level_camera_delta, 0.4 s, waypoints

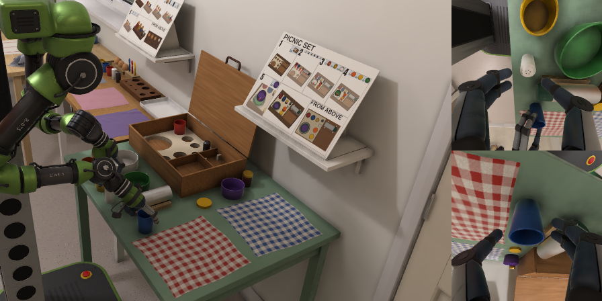R -189 959 1204, 29 89 36, -85 6 52, 80, tips 0 -49 145, 12 48 146, -12 48 147. L -342 925 1352, 8 99 -11, 84 -1 54, 48, tips 0 33 146, 12 -32 146, -12 -32 147. Base. Camera 1027, 4 49 87, 100 -9 0

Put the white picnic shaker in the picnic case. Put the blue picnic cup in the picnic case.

R501500500499499501501t500500500m500500499 L500502499499500500501t500500500i500500500m500500500 B500500500
